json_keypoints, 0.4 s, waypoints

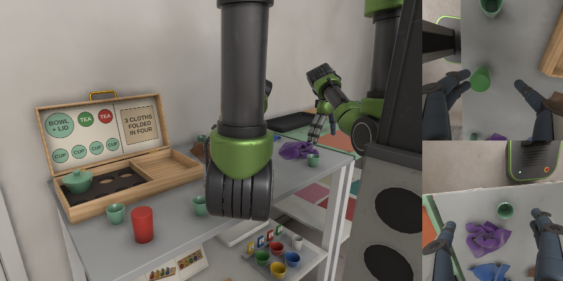R 299 -432 973, 0 0 -100, 0 100 0, 126, tips 0 -75 146, 12 74 147, -12 74 147. L 350 -8 970, 1 0 -100, 100 5 1, 76, tips 0 47 145, 12 -46 146, -12 -46 147. Base. Camera -204 505 1290, 75 -58 -32, -62 -79 -1
{"right": {"points": [298.8, -432.2, 1092.8, 298.8, -504.8, 972.5, 298.7, -358.7, 973.0], "thumb": [0.0, -74.9, 145.6], "index": [11.5, 73.7, 146.7], "middle": [-11.5, 73.7, 146.7]}, "left": {"points": [348.9, -7.6, 1089.8, 397.5, -5.9, 970.2, 302.0, -10.4, 969.5], "thumb": [0.0, 47.0, 145.2], "index": [11.5, -45.8, 146.3], "middle": [-11.5, -45.7, 146.6]}, "base": [0.0, 0.0, 0.000]}

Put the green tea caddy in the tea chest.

{"right": {"points": [298.8, -431.9, 1092.8, 298.9, -504.5, 972.6, 298.7, -358.4, 973.0], "thumb": [0.0, -74.8, 145.6], "index": [11.5, 73.6, 146.8], "middle": [-11.5, 73.6, 146.8]}, "left": {"points": [323.4, -38.6, 1087.9, 371.1, -39.8, 967.8, 275.1, -38.6, 968.0], "thumb": [0.0, 47.2, 145.2], "index": [11.5, -46.1, 146.3], "middle": [-11.5, -46.1, 146.6]}, "base": [0.3, -0.2, 0.001]}
